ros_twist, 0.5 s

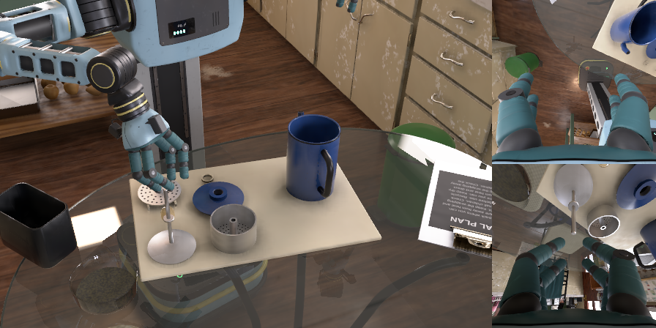R 506 -290 954, 44 18 -88, -37 93 0, 24, tips 19 -20 131, 19 20 131, -19 20 131, -19 -20 131. L 393 291 1133, 0 0 -100, 0 -100 0, 112, tips 19 66 131, 19 -66 131, -19 -66 131, -19 66 131. Camera 1269 -639 1614, -66 45 -60, 57 82 0

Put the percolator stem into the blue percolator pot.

right_twist: {linear: {x: 0.001, y: -0.002, z: -0.044}, angular: {x: 0.00, y: 0.00, z: 0.00}}
right_gripper: {position: 0.014}
right_thumb: {thumb_x: 0.000, thumb_y: 0.012, thumb_z: 0.000}
right_index: {index_x: 0.000, index_y: -0.009, index_z: 0.001}
right_middle: {middle_x: 0.000, middle_y: -0.009, middle_z: 0.001}
right_ring: {ring_x: 0.000, ring_y: 0.011, ring_z: 0.001}
left_twist: {linear: {x: 0.000, y: 0.000, z: 0.000}, angular: {x: 0.00, y: 0.00, z: 0.00}}
left_gripper: {position: 0.112}
left_thumb: {thumb_x: 0.000, thumb_y: 0.000, thumb_z: 0.000}
left_index: {index_x: 0.000, index_y: 0.000, index_z: 0.000}
left_middle: {middle_x: 0.000, middle_y: 0.000, middle_z: 0.000}
left_ring: {ring_x: 0.000, ring_y: 0.000, ring_z: 0.000}
